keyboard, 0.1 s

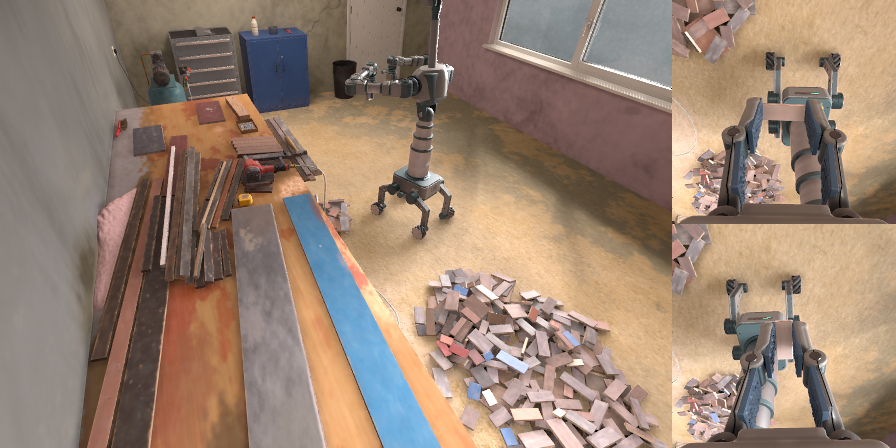R 428 1027 3058, 1 100 0, 73 0 68, 15. L 253 1024 2883, 0 100 0, 73 0 68, 39. Base. Camera 1950, 0 61 79, 100 0 0

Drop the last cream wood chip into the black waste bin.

R> a1 s1 x14 L> a1 s1 x39 B 3 -1 0.0
